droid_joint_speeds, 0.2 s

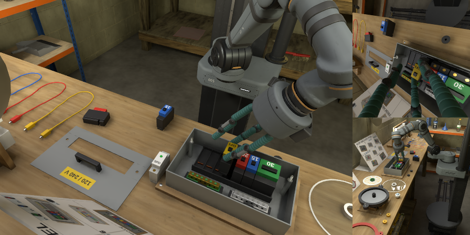R joints -16 -24 27 89 -56 104 -46, 505 139 956, 0 -51 -86, -86 44 -26, 51. Torso joints 661. Camera 933 198 1401, -68 -32 -66, -45 89 3

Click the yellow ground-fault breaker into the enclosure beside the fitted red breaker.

[-0.05, 0.00, 0.05, -0.05, 0.00, 0.03, 0.02, 0.68, 0.000]
